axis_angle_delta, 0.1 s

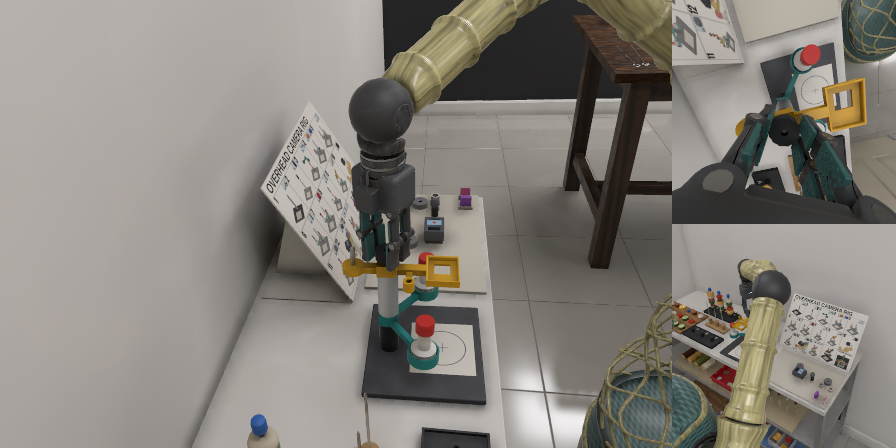R 770 265 1008, 0 0 -100, -85 52 0, 33. Camera 706 971 1529, 16 -82 -55, -99 -14 -8

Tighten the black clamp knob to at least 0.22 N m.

position: -0.1 -0.1 0.2; rotation: -0.72 -0.70 0.05 0.5; gripper: 4.5
